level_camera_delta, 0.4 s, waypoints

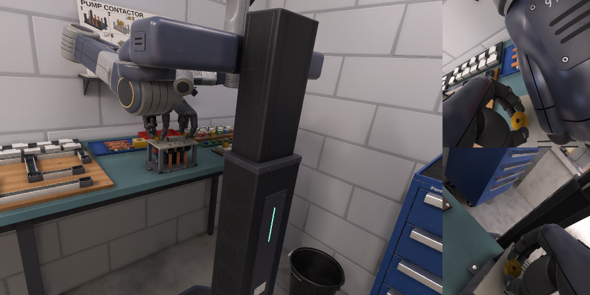R -114 263 950, 0 100 -1, 81 0 -59, 20, tips 15 29 124, 24 63 125, 6 63 125, -10 43 56, -22 42 51. L -209 262 872, -1 100 1, 88 1 -47, 20, tips 15 -29 124, 24 -64 125, 6 -64 124, -10 -43 56, -22 -42 51. Base. Camera 390, 3 31 95, 100 -9 0

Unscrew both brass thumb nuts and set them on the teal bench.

R499497501501499500485t500513497i499494498m500493498r500500500l501499501 L499497500499499499485t500481494i498507498m500509496r500500500l500500500 B500500500
